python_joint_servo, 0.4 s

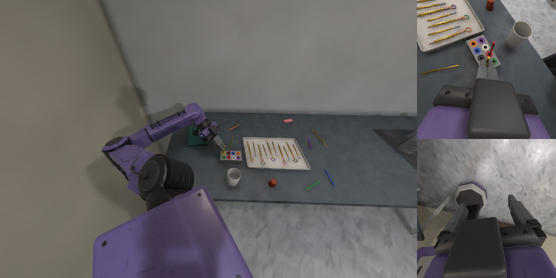R joints 170 -17 -22 117 42 -72 -11, 415 -321 1025, 0 0 -100, 0 -100 0, 94. L joints 124 128 55 113 -33 -95 -50, 341 422 870, 32 -71 -63, -91 -41 0, 4. Torso joints 686. Base. Head 63 48. Camera 87 70 1400, 31 60 -74, 89 -46 0
right.servo_j([2.961, -0.293, -0.385, 2.047, 0.736, -1.252, -0.196])
right.gripper.move(0.094)
left.servo_j([2.168, 2.236, 0.968, 1.977, -0.570, -1.661, -0.868])
left.gripper.move(0.004)
torso.move(0.686)
base.move(0.000, 0.000, 0.000)
head.move(1.091, 0.832)

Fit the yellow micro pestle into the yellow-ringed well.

left.servo_j([2.168, 2.235, 0.967, 1.976, -0.569, -1.661, -0.869])
left.gripper.move(0.016)
